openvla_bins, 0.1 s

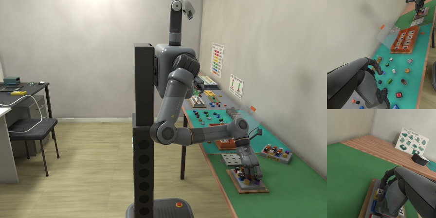R 389 289 1029, 25 93 28, -8 31 -95, 9, tips 17 28 107, 25 63 108, 6 45 65, -13 42 58. L 242 -117 1744, -1 94 34, -87 -18 46, 27, tips 17 -17 107, 27 -76 109, 6 -44 75, -13 -40 67. Base. Camera 644, 2 -94 -34

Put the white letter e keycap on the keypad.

128 125 127 134 125 135 25 128 128 128 128 128 128 128 128 128 128 128 128 128 128 128 128 128 128 71 128 128 128 128 128 128 128 128 128 128 128 128 128 128 128
